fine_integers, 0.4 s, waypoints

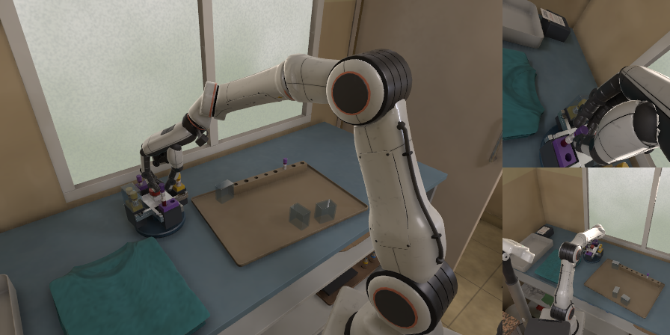R 711 -69 188, 9 4 -99, 87 48 10, 5, tips 21 53 177, 34 82 178, 9 78 178, -14 61 80, -32 59 72. Base. Camera 121 467 709, 42 -74 -52, -87 -50 1
71141,-6913,18806,15745,26478,1258,538,2083,5313,17685,3423,8201,17772,877,7762,17841,-1422,6096,7965,-3152,5918,7209,0,0,0

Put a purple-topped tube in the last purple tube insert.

71116,-6960,16207,15752,26477,1268,0,2152,5915,17530,3258,7851,17680,868,7492,17765,-1453,6055,7990,-3019,5863,7365,47,11,0
